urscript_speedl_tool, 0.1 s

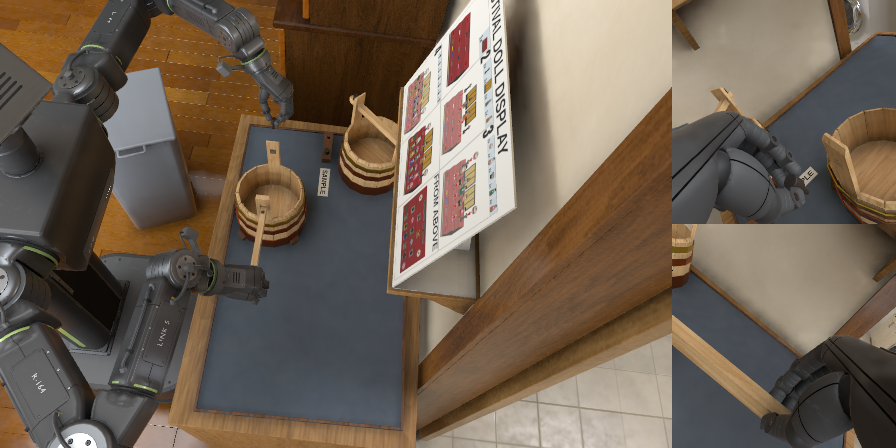R -102 983 375, 8 98 16, 100 -9 2, 8, tips 13 27 105, 18 48 105, 4 46 106, -10 46 102, -24 43 92. L -78 946 752, -9 97 -25, -94 0 33, 7, tips 12 -29 104, 20 -50 106, 5 -49 104, -8 -35 51, -18 -33 47. Base. Camera 1183, 6 89 46, 100 -6 0

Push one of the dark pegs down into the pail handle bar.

speedl(in_tool([0.023, 0.002, 0.000, 0.00, 0.00, 0.00]), a=5) # right
rq_move(255) # right
set_thumb([0.000, 0.000, 0.000]) # right
set_index([0.000, 0.000, 0.000]) # right
set_middle([0.000, 0.000, 0.000]) # right
set_ring([0.000, 0.000, 0.000]) # right
set_little([0.000, 0.000, 0.000]) # right
speedl(in_tool([0.000, 0.000, 0.000, 0.00, 0.00, 0.00]), a=5) # left
rq_move(255) # left
set_thumb([0.000, 0.000, 0.000]) # left
set_index([0.000, 0.000, 0.000]) # left
set_middle([0.000, 0.000, 0.000]) # left
set_ring([0.000, 0.000, 0.000]) # left
set_little([0.000, 0.000, 0.000]) # left
set_base([0.000, 0.000, 0.00])
